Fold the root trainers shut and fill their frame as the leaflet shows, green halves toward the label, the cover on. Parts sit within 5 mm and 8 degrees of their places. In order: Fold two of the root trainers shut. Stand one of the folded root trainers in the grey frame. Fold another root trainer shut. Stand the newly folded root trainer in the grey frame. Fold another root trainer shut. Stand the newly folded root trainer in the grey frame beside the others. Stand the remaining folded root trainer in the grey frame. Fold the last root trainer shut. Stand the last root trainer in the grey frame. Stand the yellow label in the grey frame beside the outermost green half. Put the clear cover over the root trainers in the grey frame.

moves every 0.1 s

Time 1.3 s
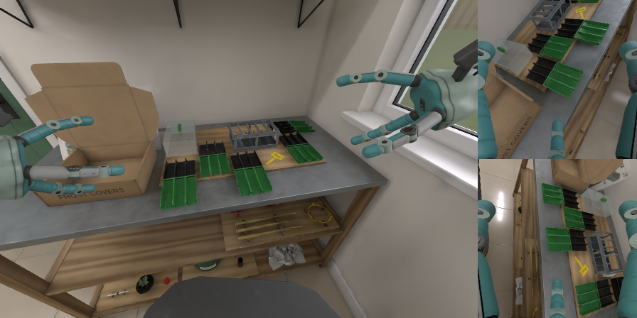C537 R555537324416549522521492597142t500418647i571541647m429541647e628569284 L431553316553543573584486447142t500582647i571459647m429459647e366589265 E503537

R500499499 L500499499
R500498499 L500497499
R500494499e499495501 L500494499e500495500
R500488499e500489500 L500488499e500489500
R500481498e500482500 L500481498e501483500
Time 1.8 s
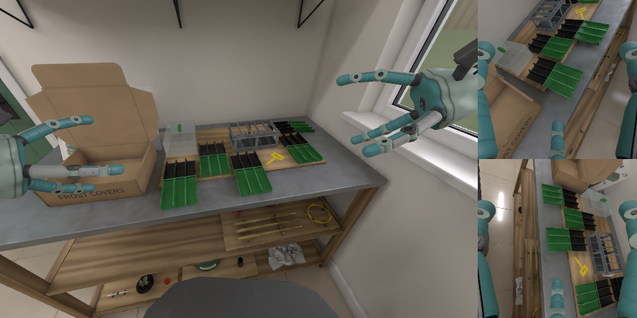C537 R555537324416549522521492597142t500418647i571541647m429541647e627568284 L431553316553543573584486447142t500582647i571459647m429459647e366588265 E503537

R500475498e500476500 L500475498e501477500
R500470498e499472501 L500469498e500471501
R500465499e499468503 L501465499e499466502
R500465499e499467503 L500465499e498466502
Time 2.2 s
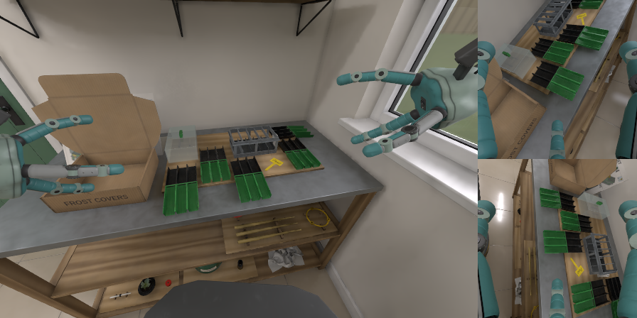C537 R555537324416549522521492597142t500418647i571541647m429541647e627568284 L431552316553543573584486447142t500582647i571459647m429459647e366587265 E503537

R501469499e499471502 L500469499e499470501
R501472499e499474501 L500472499e500474500
R501472499e500474500 L500472499e501474500
R500471499e500472500 L500471499e501473500
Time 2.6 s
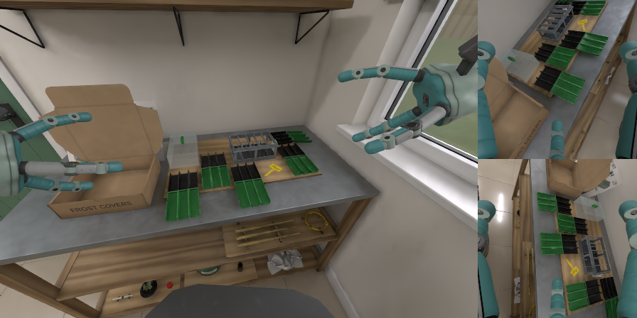C537 R555536324416549522521492597142t500418647i571541647m429541647e627567284 L431551316553543573584486447142t500582647i571459647m429459647e366586265 E503537

R500471498e500472500 L500471499e501473500
R500471498e500472500 L500471498e500472500
R500472498e499473501 L501472498e500473500
R500472499e499473501 L501472498e500473500
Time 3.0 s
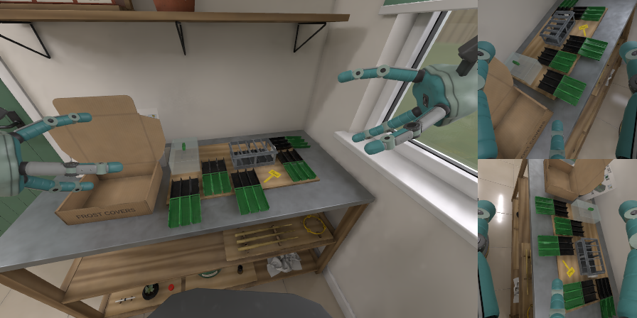C537 R555536324416549522521492597142t500418647i571541647m429541647e627567284 L431551316553543573584486447142t500582647i571459647m429459647e366586265 E503537

R500471499e499473501 L500471499e501473501
R500471499e500472500 L500471499e501473500
R500470499e500471500 L500470499e501472500
R500469498e500470500 L500469499e500471500
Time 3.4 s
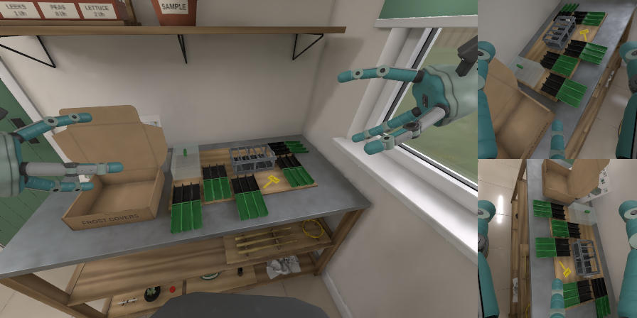C537 R555536324416549522521492597142t500418647i571541647m429541647e627567284 L431552316553543573584486447142t500582647i571459647m429459647e366587265 E503537

R500470498e499471501 L500469498e500471501
R500471498e499472501 L500471498e500472501
R500473499e499475501 L500473498e500475501
R500474499e499476501 L500474499e501476500
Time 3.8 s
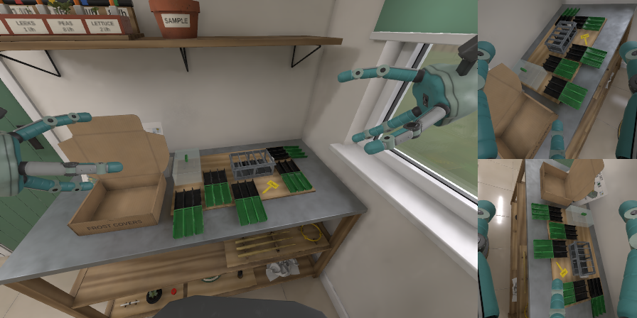C537 R555536324416549522521492597142t500418647i571541647m429541647e627567284 L431551316553543573584486447142t500582647i571459647m429459647e366586265 E503537

R501477499e500478499 L500477499e502480499
R501482498e501482498 L500482499e503485499
R500489498 L501489499e502492499
R500495498 L501495498
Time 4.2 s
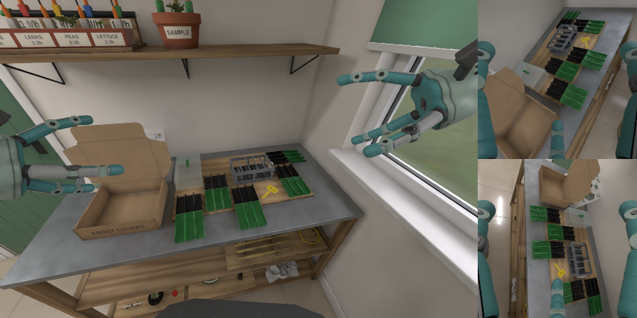C537 R555537324416549522521492597142t500418647i571541647m429541647e628569283 L430553316553543573584486448142t500582647i571459647m429459647e366589265 E503537

hold
hold
hold
hold
hold
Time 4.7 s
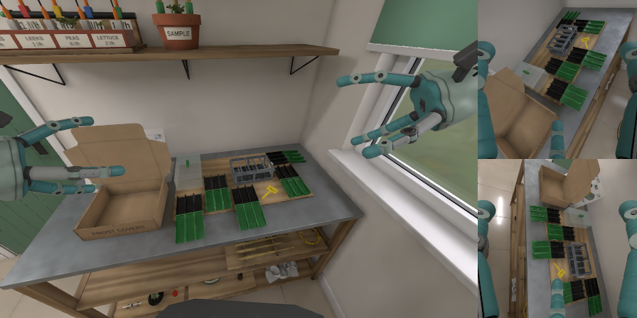C537 R555538324416549522521492597142t500418647i571541647m429541647e628569283 L431553316553543573584486447142t500582647i571459647m429459647e366589265 E503537

B503497502
B512491506
B524482511
B536474516
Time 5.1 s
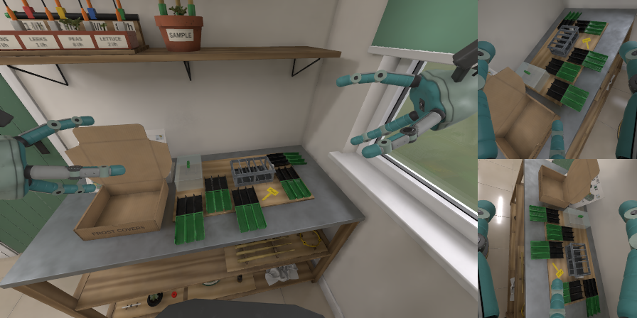C536 R556537325416550523521491597142t500418647i571541647m429541647e630569286 L431553317553542573584486447142t500582647i571459647m429459647e368589268 E503537

B545468520
B550464522
B551463523
B549465522
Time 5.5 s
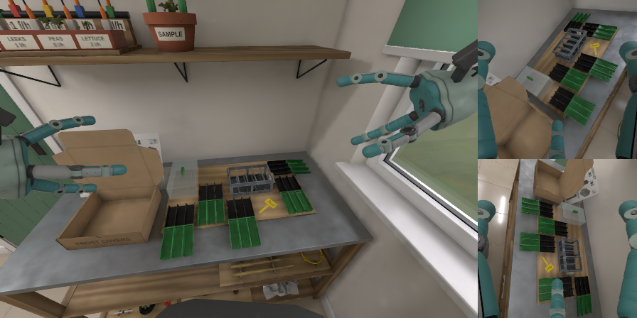C537 R555538324416549522521492597142t500418647i571541647m429541647e627569283 L431553317553544573584486448142t500582647i571459647m429459647e366588264 E503537

B543469519
B533476515
B521484510
B510493505
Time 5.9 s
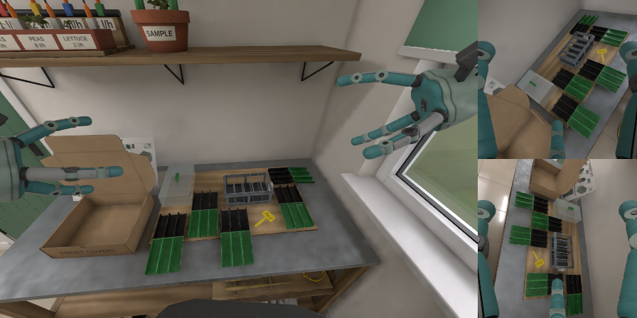C537 R555538323416549522521492597142t500418647i571541647m429541647e626568281 L430553315553544573584486448142t500582647i571459647m429459647e365588262 E503537

hold
hold
hold
hold
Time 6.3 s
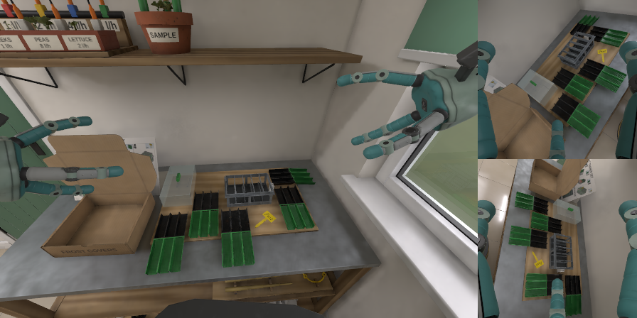C537 R555537323416549523521491597142t500418647i571541647m429541647e628569284 L431553316553543573584486447142t500582647i571459647m429459647e367588266 E503537

hold
hold
hold
hold
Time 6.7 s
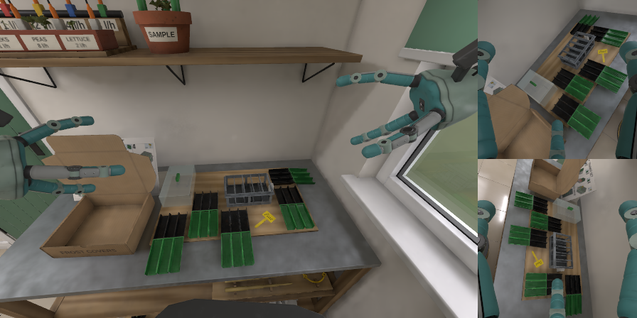C537 R555538324416549522521492597142t500418647i571541647m429541647e627569283 L431553316553543573584486448142t500582647i571459647m429459647e366588264 E503537

hold
hold
hold
hold
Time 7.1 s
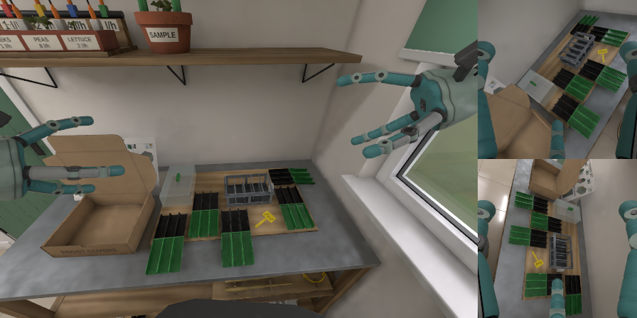C537 R555537324416549522521492597142t500418647i571541647m429541647e628569284 L431553316553543573584486447142t500582647i571459647m429459647e367588265 E503537

E500502
E497518
E493543
E489565
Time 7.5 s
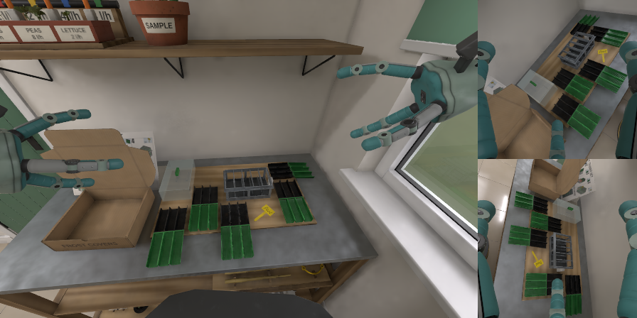C540 R554536325416549521520492598142t500418647i571541647m429541647e627567285 L430552316552543574584486448142t500582647i571459647m429459647e366587264 E502540

E488568
E492550
hold
hold
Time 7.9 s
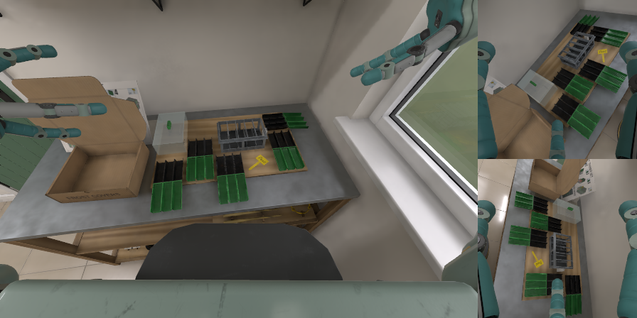C553 R550531329415549518516492598142t500418647i571541647m429541647e625562293 L426547315549543576587486452142t500582647i571459647m429459647e365582261 E500553

hold
hold
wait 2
R499501498499499501500t500504500i497498500m503498500 L503501499500504501500t500496500i496502500m504502500
R497505497496496502500t500512500i490494500m510494500 L509505499500510502500t500488500i489506500m511506500
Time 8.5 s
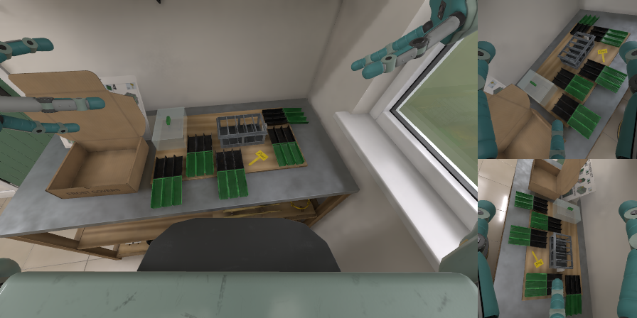C554 R550531330415549518516492598142t500419647i570540647m430540647e624562293 L426547315549543575586486451142t500581647i570460647m430460647e365582261 E500554

R493513494490490506500i490494500m510494500 L523512499502526502500t500488500i490506500m510506500
R489520491483483511500t500510499i491495499m509495499 L538518498504542500500t500490500i491506500m509506500e524535522
R487525489476478519500t500506500i491495500m509495500 L550516494508555491500t500494500i491506500m509506500e541552533
R488525490470475526500t500505500i490495500m510495500 L554508490510559479500t500495500i490506500m510506500e557560542
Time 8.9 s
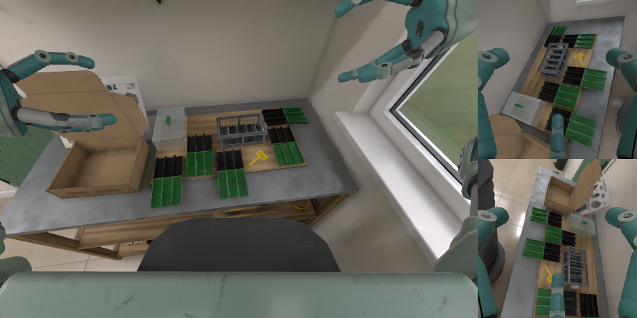C554 R547536327409541497500509600117t500433647i557533647m443533647e621570296 L437552315575541552561489422116t500567647i557467647m443467647e371591267 E500554

R492521495467477532500t500505500i490494500m510494500 L548492485504554464500t500495500i490505500m510505500e571563544
R498515500465480534500t500506500i490494500m510494500 L538479483493547455500t500494500i490505500m510505500e582560543
R503510509463486535500t500508500i490494500m510494500 L523469484477539453500t500492500i490505500m510505500
R507508517460491533500t500508500i491495500m509495500 L510465487465534456500t500492500i491505500m509505500
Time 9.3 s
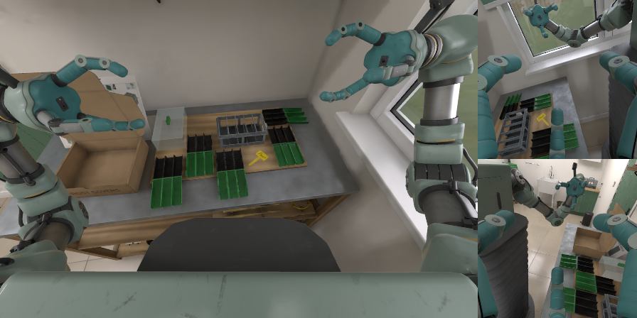C554 R545541325406498466468540586093t500440647i545526647m455526647e610591295 L452547308600499501500472404093t500559647i545474647m455474647e395611280 E500554

R508509528457496530500t500509500i496498500m504498500 L498465492455533464500t500491500i496502500m504502500
R509511536454498525500t500509500i497498500m503498500 L490467498451533470500t500491500i497502500m503502500
R507515543452499520500t500509500 L485469506449536476500t500492500
R505518547450498515500t500505499i489493498m511493498 L483472512448538480500t500495499i489507498m511507498
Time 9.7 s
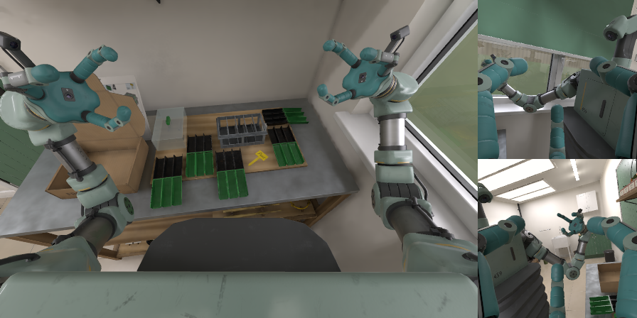C554 R548544337415454476449565556078t500452647i540523647m460523647e599608291 L449534307586455477451438439078t500548647i540477647m460477647e416620286 E500554

R502522548449497512500t500502500i499500500m501500500 L482475518449540483500t500498500i499500500m501500500e538510505
R500524548448495509500t500501500 L482478523449542485500t500499500i502499500m498499500
R498527547448493508500 L483482530450543486500
R497528546448492507500 L486486536451545487500
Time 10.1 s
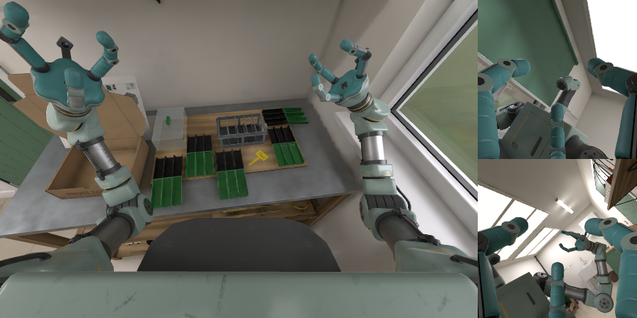C554 R549551354421438504439579510073t500454647i538522647m462522647e594615286 L443526314563426477425434509074t500546647i538478647m462478647e427623287 E500554

R495530544449491508500 L489491544452546488500
R495531543449491509500i501500500m499500500 L493495550452546488500
R495533541449491511500 L500501559451546488500
R496534540449492512500 L508507566450544488500
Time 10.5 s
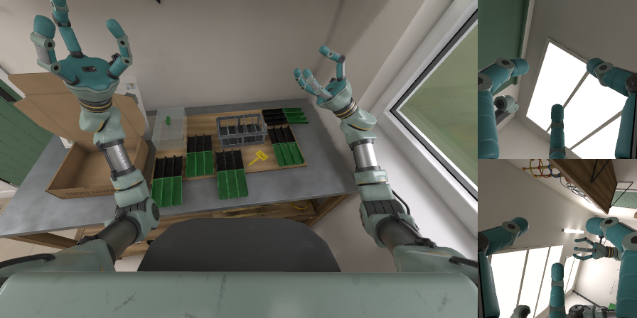C554 R547562370425442532434563460074t500454647i539523647m461523647e595617284 L439524331543410495441468574075t500546647i539477647m461477647e430625285 E500554

R496534538449493514500 L519515573450538489500
R497535537450494515500 L527523577450530491500
R498537535450495517500 L534532577453519495500
R499538533451497519500 L536540574456509499500
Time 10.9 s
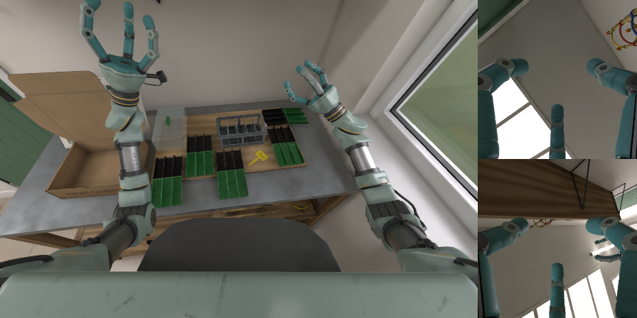C554 R546575384430456556431519430075t500454647i539523647m461523647e599616282 L447530357537412531474522594075t500546647i539477647m461477647e427626284 E500554

R500539531451499520500 L535547569459500504500
R501539530452501522500 L532552566462492508500
R502539528452504523500 L526557562464484512500
R504540526453507524500 L518561559466477516500
